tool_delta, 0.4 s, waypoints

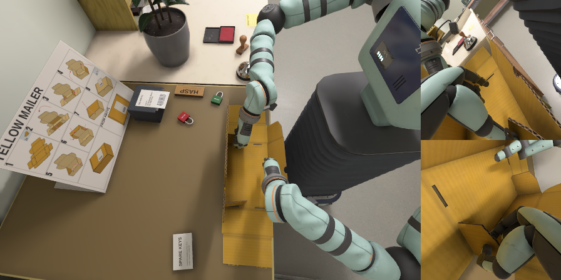R 37 641 308, -40 89 23, -10 21 -97, 0, tips 15 28 90, 17 40 90, 5 38 52. L 133 624 177, 0 100 7, 3 7 -100, 59, tips 13 8 103, 13 -89 103, 5 -36 63. Base. Camera 680, -6 90 44, 100 7 0

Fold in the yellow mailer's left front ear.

R501500508501501500501t502517489i504484486m500500500 L501520443508507496502t500501500i500500500m500500501 B500500500
